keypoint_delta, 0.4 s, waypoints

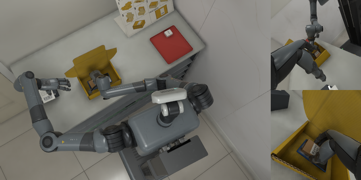R -201 1520 589, 0 100 0, -51 0 86, 47, tips 17 14 124, 26 77 125, 6 77 124, -15 77 121. L -385 1369 471, 20 98 6, -94 21 -27, 96, tips 17 13 122, 29 -102 125, 6 -107 125, -18 -107 121. Base. Camera 1572, 3 94 33, 100 -4 0

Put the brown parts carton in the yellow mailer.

R500520500493501512509501487t500509499i500496500m500496499r500498500 L500500500504499501496501499t500500500i500496498m500499499r500500500 B500500500
